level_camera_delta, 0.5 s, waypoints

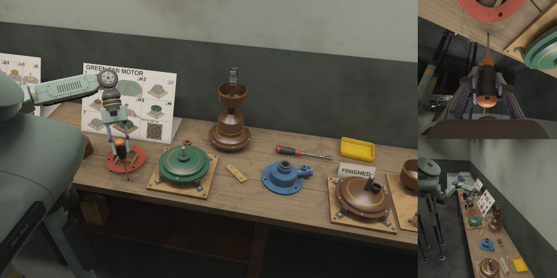R -304 773 850, 19 77 -61, 95 1 30, 32. Base. Camera 934, 0 65 76, 100 -1 0

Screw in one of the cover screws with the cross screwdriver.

R501504496540500512495 B500500500
